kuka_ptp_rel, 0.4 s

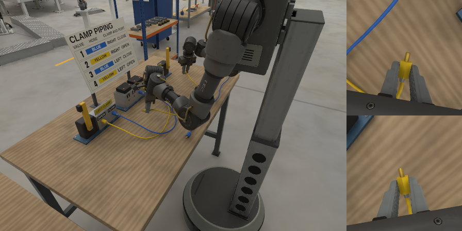R joints 7 2 15 102 -30 -98 50, 473 -344 918, 18 -13 -98, -58 -82 0, 18. L joints 11 1 -19 98 -30 -103 83, 471 146 917, 18 13 -98, 57 -82 -1, 18. Torso joints 939. Base. Camera -56 881 1572, 36 -70 -61, -89 -45 0

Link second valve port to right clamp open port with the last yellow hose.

R: PTP_REL {A1 1.48, A2 -2.42, A3 -4.02, A4 -1.09, A5 -3.66, A6 0.46, A7 -6.46}
R: GRIP(0.0)
L: PTP_REL {A1 4.44, A2 -3.17, A3 -4.12, A4 -6.34, A5 -3.52, A6 3.24, A7 -7.06}
L: GRIP(0.0)
